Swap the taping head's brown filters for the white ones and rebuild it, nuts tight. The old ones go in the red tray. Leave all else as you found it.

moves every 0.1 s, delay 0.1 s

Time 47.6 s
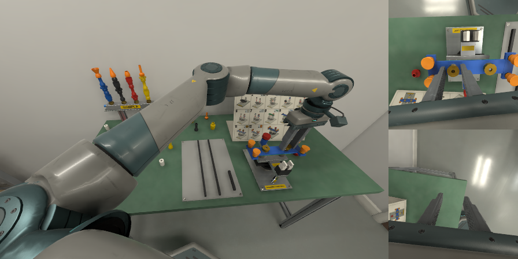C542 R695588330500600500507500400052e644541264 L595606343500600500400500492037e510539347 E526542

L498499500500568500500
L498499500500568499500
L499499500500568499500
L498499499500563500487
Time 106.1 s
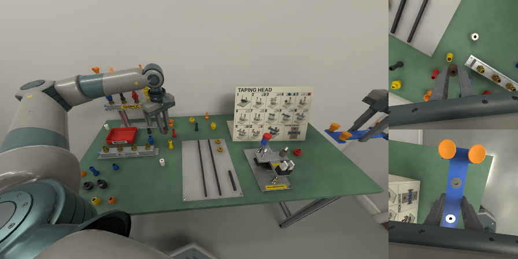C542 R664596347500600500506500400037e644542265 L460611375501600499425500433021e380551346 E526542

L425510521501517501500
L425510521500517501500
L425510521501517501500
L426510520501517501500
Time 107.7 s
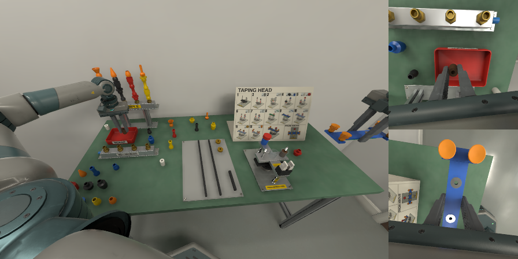C542 R665596348500600500506500400037e644542265 L400629394500600500403500476021e357553320 E526542

hold
L502498498
hold
hold
L501499499
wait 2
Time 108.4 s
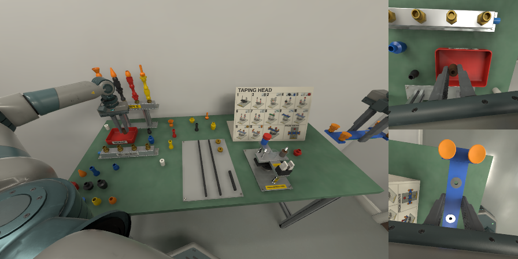C542 R665596348500600500506500400037e644542265 L401629394500600500403500476021e357553320 E526542

L500506498
L500513497
L500520496
L500522497
L500519497
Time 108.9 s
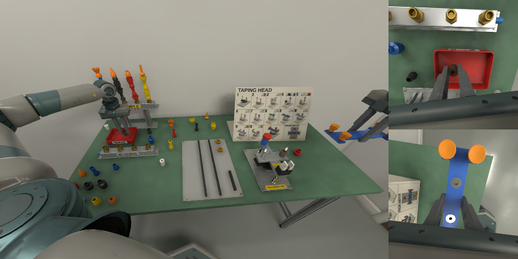C542 R665596348500600500506500400037e644542265 L401633393500600500403500476021e357554320 E526542

L500514498
hold
L500502499
hold
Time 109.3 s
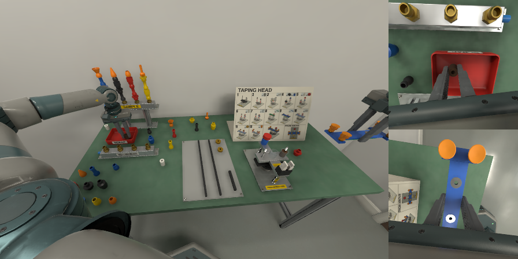C542 R665596348500600500506500400037e644542265 L401638393500600500403500476021e357555321 E526542

hold
L500501499500501500513
hold
hold
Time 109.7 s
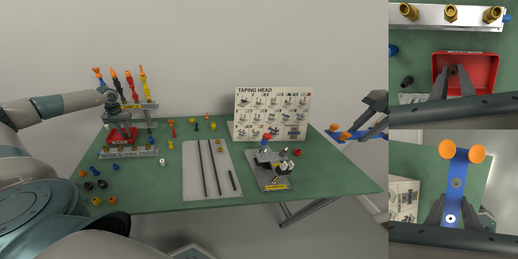C542 R665596348500600500506500400037e644542266 L401639393500600500403500476034e357555321 E526542

hold
L500496498
L500488498
L501478499
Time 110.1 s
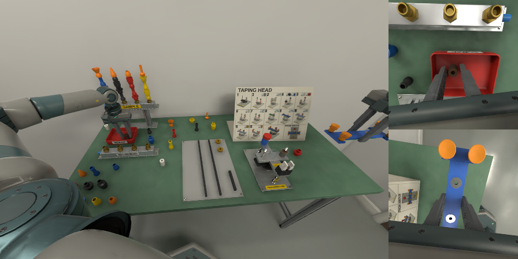C542 R665596348500600500506500400037e644542265 L401639393500600500403500476034e357555321 E526542

L501464499
L503454497
L510456492
L520466484500500500504
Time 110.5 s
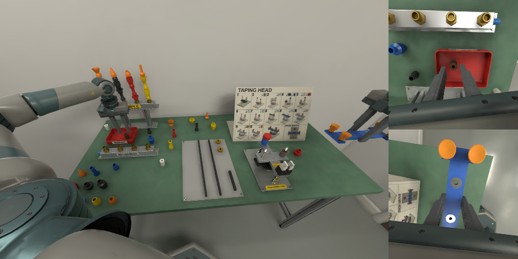C542 R665596348500600500506500400037e644542265 L401627393500600500403500476034e357553319 E526542

L535481474
L546491464
L555497458
L558499455
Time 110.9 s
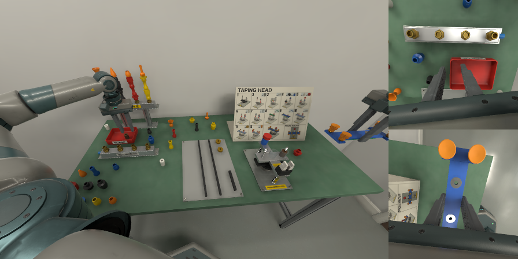C542 R665596348500600500506500400037e644542265 L413620384500600501403500476038e356552319 E526542

Re498500505 L560499454e512500518
L560499454
L560499455
L560499454
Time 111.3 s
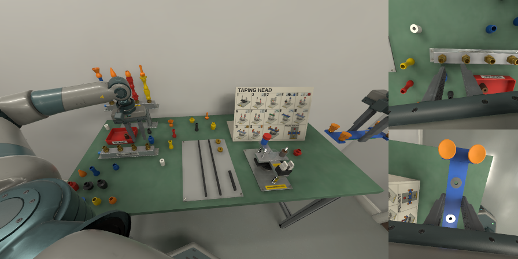C542 R665596348500600500506500400037e644542266 L434620368499600501403500476038e359553324 E526542

L559499455
L556500457
L546507464e532504534
L534514473
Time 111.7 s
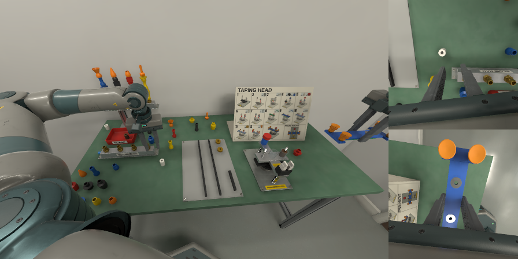C542 R664596348500600500506500400037e644542266 L453620353499600501403500476038e368554335 E526542

L520519484
L509519492499500499500
L502513497
hold
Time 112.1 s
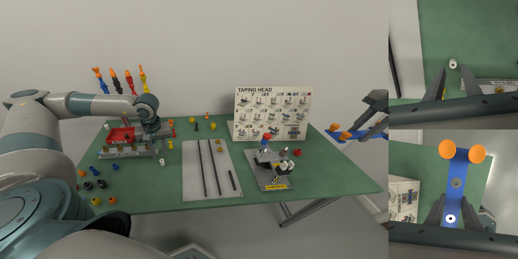C542 R664596348500600500506500400037e644542265 L460626348499600500403500476038e375556342 E526542

L500501499
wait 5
L499500499
hold
hold
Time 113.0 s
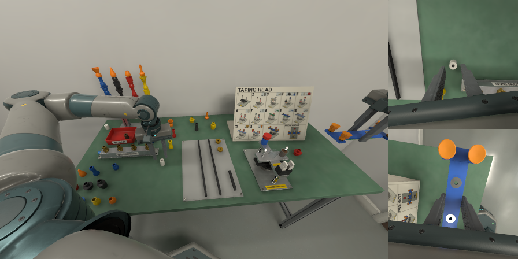C542 R664596348500600500506500400037e644542265 L460627348500600500403500476038e375556342 E526542

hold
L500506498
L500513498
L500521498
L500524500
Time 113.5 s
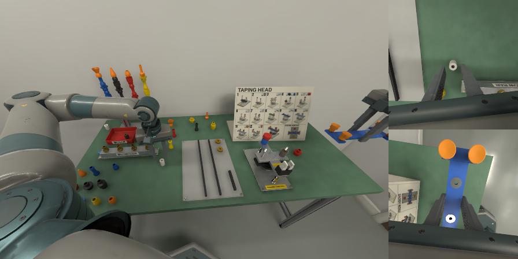C542 R664596348500600500506500400037e644542266 L460629348500600500403500476038e375557342 E526542

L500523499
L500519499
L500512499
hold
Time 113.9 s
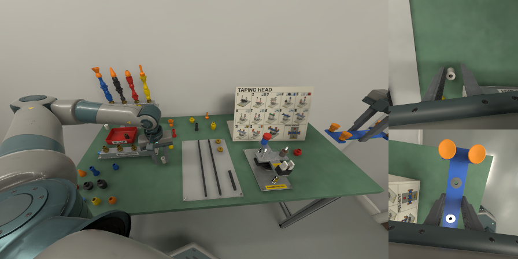C542 R664596348500600500506500400037e644542265 L460638348500600500403500476038e376560342 E526542

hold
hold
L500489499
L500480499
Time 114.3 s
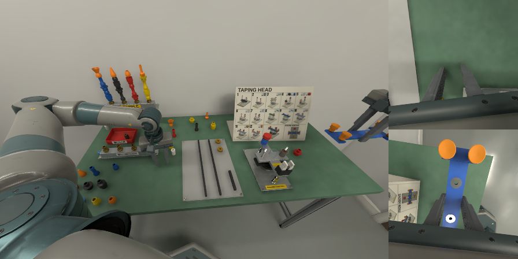C542 R664596348500600500506500400037e644542265 L460639348500600500403500476038e376561342 E526542

L499470500
L497467502
L492474511
L486485522e491490493
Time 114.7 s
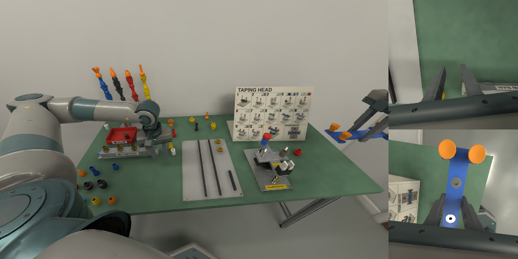C542 R664596348500600500506500400037e644542265 L460631348500600500403500476038e375558341 E526542

L479495536
L474498543
L477499538
L482499528
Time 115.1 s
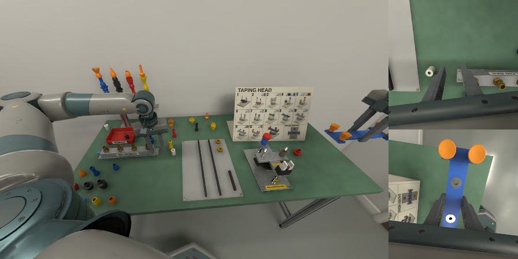C542 R664596348500600500506500400037e644542265 L454628359500600500403500476038e371556338 E526542

L491499515
hold
hold
hold
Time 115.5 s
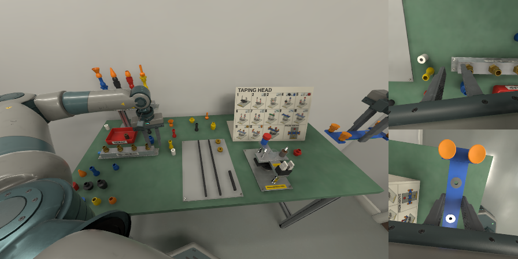C542 R664596348500600500506500400037e644542265 L450628367500600499403500476038e370556336 E526542

hold
L507499498
L518499497
L534499495
L546499494
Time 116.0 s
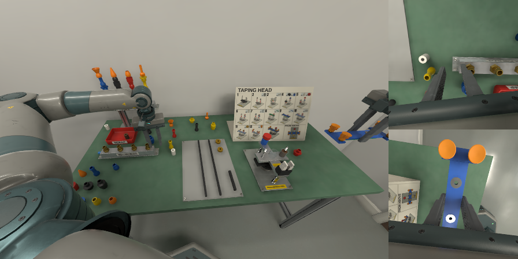C542 R665596348500600500506500400037e644542265 L452628367500600500403500476038e371556338 E526542

L549499493
L544500494e539501530
L531505495e527504520
L518512497e517504512
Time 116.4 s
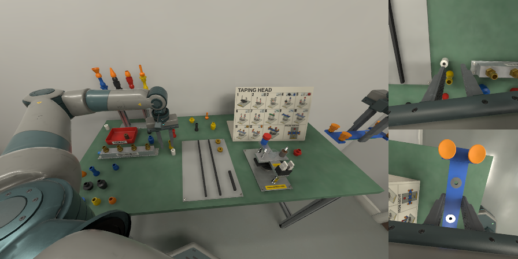C542 R664596348500600500506500400037e644542265 L467628365500600500403500476038e384557348 E526542

L507520497
L501525498
L500524499
L499520499
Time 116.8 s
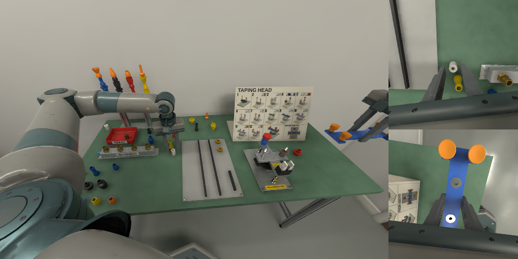C542 R664596347500600500506500400037e644542265 L472634364500600500403500476038e388560351 E526542

L500513499
hold
hold
hold
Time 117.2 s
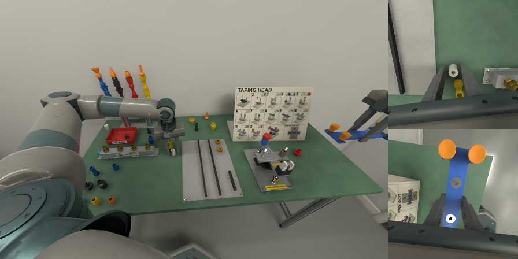C542 R664596348500600500506500400037e644542265 L472639364500600500403500476038e388562351 E526542

L499499499500500500478
hold
hold
hold
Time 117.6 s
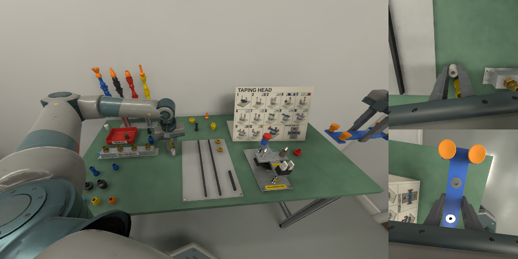C542 R664596348500600500506500400037e644542265 L472639364500600500403500476021e388562351 E526542

L500497499
L500489499500500500492
L500478499
L500462499
L501451499500499500500
